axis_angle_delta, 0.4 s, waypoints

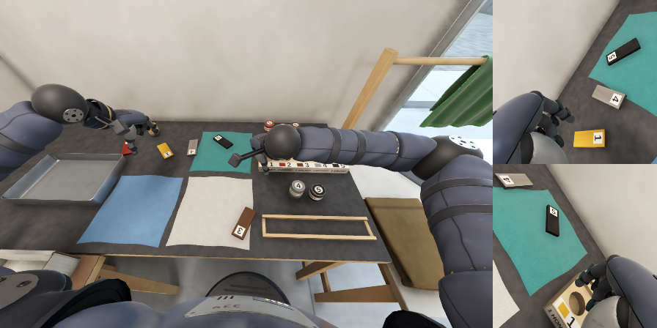R 493 -9 977, 12 -12 -99, 90 42 6, 55, tips 15 -1 126, 15 94 126, 6 44 74, -10 40 65, -21 39 59. L 497 367 1033, 8 14 -99, -95 30 -4, 55, tips 15 1 126, 15 -94 126, 6 -44 74, -10 -40 65, -21 -39 59. Base. Head 5 50. Camera 127 7 1392, 64 6 -77, 9 -100 0

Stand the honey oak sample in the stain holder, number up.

right position: -6.5 1.8 -1.8; rotation: -0.30 -0.20 0.93 14.8; gripper: 3.8; thumb: 0.0 0.8 0.0; index: 0.0 -0.9 0.0; middle: 0.0 0.0 0.0; ring: 0.0 0.0 0.0; little: 0.0 0.0 -0.1
left position: 2.9 0.9 -3.5; rotation: 0.43 -0.21 -0.88 10.8; gripper: 3.7; thumb: 0.0 -0.9 0.0; index: 0.0 1.0 0.0; middle: 0.0 0.0 0.0; ring: 0.0 0.0 -0.1; little: 0.0 0.0 0.0
head: 0.1 0.0
